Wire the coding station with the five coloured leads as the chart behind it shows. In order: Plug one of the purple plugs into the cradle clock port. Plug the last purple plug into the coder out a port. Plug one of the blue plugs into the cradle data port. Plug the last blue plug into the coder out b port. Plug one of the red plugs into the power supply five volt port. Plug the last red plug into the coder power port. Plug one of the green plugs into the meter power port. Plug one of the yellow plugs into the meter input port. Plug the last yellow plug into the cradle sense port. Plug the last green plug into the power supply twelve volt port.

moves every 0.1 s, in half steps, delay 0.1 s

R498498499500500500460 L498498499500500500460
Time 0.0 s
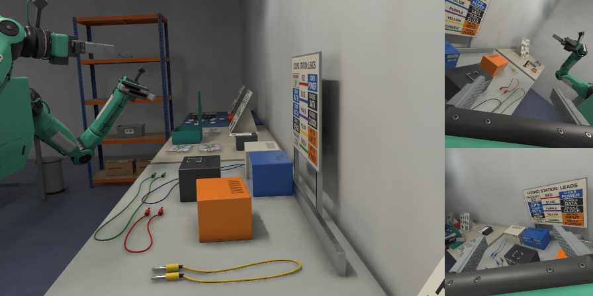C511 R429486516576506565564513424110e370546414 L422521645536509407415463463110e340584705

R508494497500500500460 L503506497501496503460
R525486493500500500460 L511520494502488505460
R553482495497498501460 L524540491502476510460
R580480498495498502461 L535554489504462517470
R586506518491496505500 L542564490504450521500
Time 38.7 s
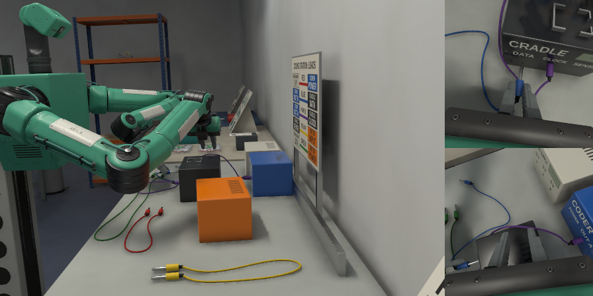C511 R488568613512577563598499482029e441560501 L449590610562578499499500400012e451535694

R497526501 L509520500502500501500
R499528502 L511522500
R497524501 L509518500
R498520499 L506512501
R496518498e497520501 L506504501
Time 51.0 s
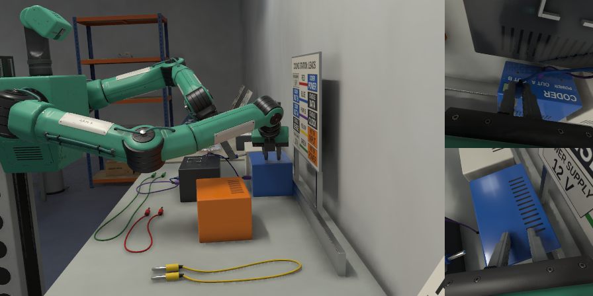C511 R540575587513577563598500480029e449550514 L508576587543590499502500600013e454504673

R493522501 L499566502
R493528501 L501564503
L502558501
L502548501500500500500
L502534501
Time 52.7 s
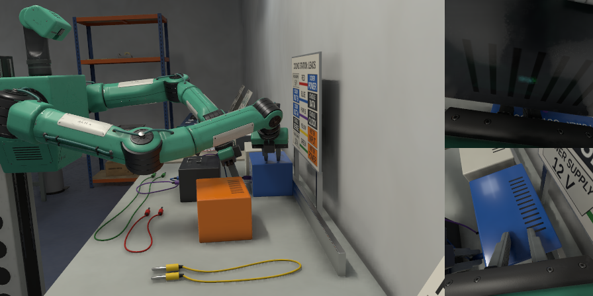C511 R540576587514575565598499480028e449551514 L511597587531595499503500600013e456518669

L510500502500498500500
hold
hold
hold
L506500502
L512500503
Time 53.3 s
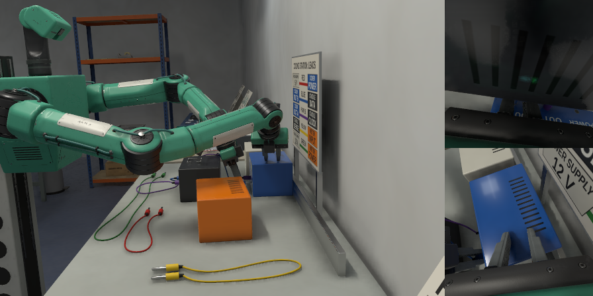C511 R540576587514575565598499480028e449551514 L513597587531595499502500600013e456518668

L518500504
L524500504
L525502502
L527502503
L527502503
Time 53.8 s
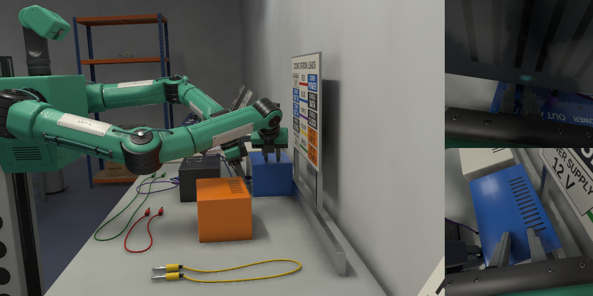C511 R540576587514575565598499480028e449551514 L516597587531595499502500600013e457520666

L523502503
L518502504
hold
L518502504499500497500
hold
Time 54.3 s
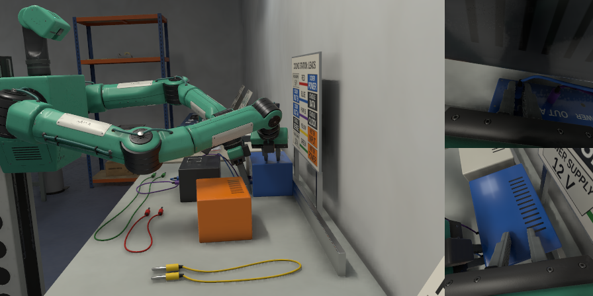C511 R540576587514575565598498480028e449551514 L518596587530595500502500600013e457521665

hold
L507502505
L499500506500500496517
L498500506
hold
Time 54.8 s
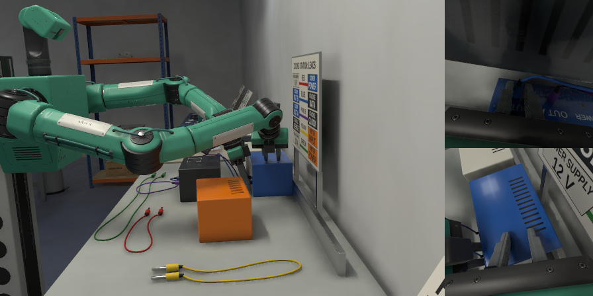C511 R540576587514575565598499480029e449551514 L518597587531595499502500600029e457520666

L498498499500500500500
R493522501 L498494499
R488492497497500501500 L493478501
R479460489499500497500 L485454509
R446442468 L476422531
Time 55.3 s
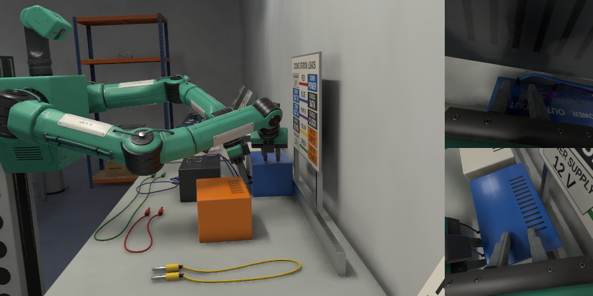C511 R539575586513575564598500480029e448551513 L518594588531595499502500600030e457519667

R410450446 L466402557
R386472431499498502500 L467398586
R380484426 L471410601
R378494425499496502500 L478424600
R378498425499496502500 L481438583
